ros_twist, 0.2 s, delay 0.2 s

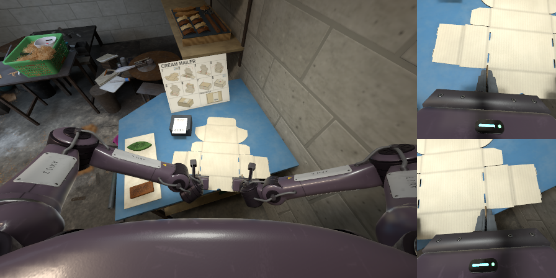R 378 -160 47, 56 -4 -83, -7 -100 0, 2. L 390 50 47, 55 -4 -83, -7 -100 0, 2. Base. Head 0 56. Camera 126 -1 765, 56 0 -83, 0 -100 0

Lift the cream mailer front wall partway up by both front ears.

right_twist: {linear: {x: -0.029, y: -0.004, z: 0.009}, angular: {x: 0.05, y: 0.68, z: 0.00}}
right_gripper: {position: 0.004}
left_twist: {linear: {x: -0.028, y: 0.003, z: 0.012}, angular: {x: 0.07, y: 0.67, z: -0.01}}
left_gripper: {position: 0.004}
cmd_vel: {linear: {x: 0.000, y: 0.000}, angular: {z: 0.00}}
head: {pan: 0.00, tilt: 0.00}
